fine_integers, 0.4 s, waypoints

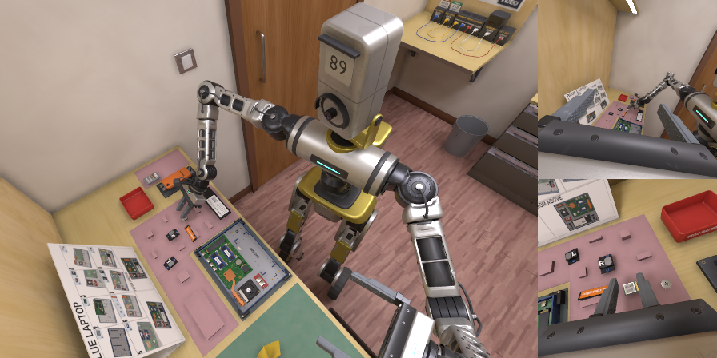R 382 -462 55, 68 -21 -71, -31 -95 -1, 32. L 453 205 530, 5 -100 -7, -100 -4 -3, 110. Base. Camera 596 182 1020, -46 -38 -80, -61 79 -3
38168,-46155,5451,27695,-4530,11523,3214,45279,20472,53033,12781,-12645,12322,11000,0,0,0

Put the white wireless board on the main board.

38325,-46358,5635,25435,-9962,10077,3214,45300,20465,53022,12785,-12644,12319,11000,1,-1,-2
